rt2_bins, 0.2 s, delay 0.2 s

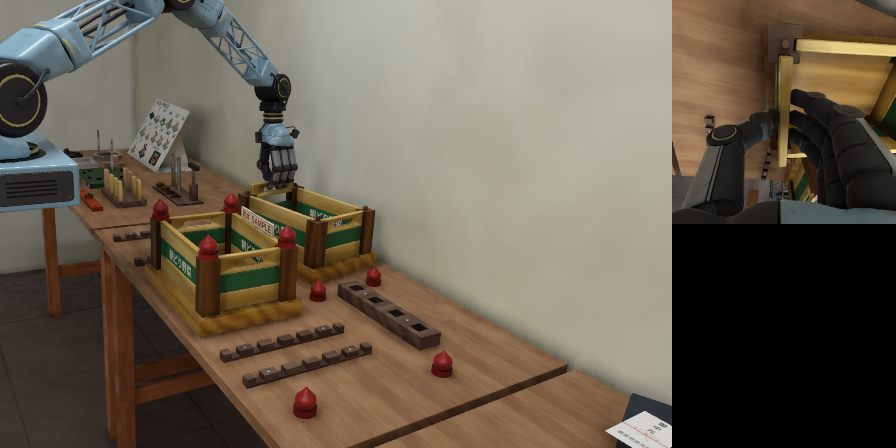R 835 309 197, 2 -10 -100, 17 -98 10, 7, tips 0 -16 175, 30 13 178, 0 14 178, -30 15 177. Base. Camera -97 -1284 648, 57 77 -30, 82 -57 7

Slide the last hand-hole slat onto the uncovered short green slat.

0 128 128 124 128 128 128 255 128 128 128 128 128 128 128 128 128 128 128 128 128 128 128
